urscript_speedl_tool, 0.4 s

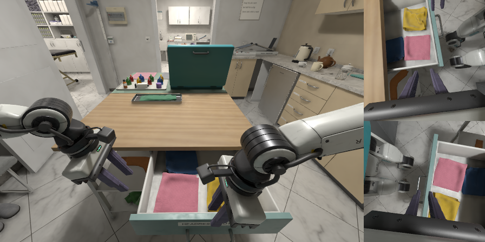R 88 412 160, -17 98 2, -1 -2 100, 26. L -173 382 243, 29 95 10, 1 11 -99, 40. Base. Head 0 34. Camera 1259, 0 56 83, 100 0 0

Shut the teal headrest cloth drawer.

speedl(in_tool([-0.018, -0.077, 0.086, -0.09, -0.14, -0.01]), a=5) # right
rq_move(194) # right
speedl(in_tool([-0.084, 0.017, -0.045, 0.00, -0.10, 0.01]), a=5) # left
rq_move(164) # left
set_base([0.000, 0.000, 0.000])
set_head([0.00, 0.00])
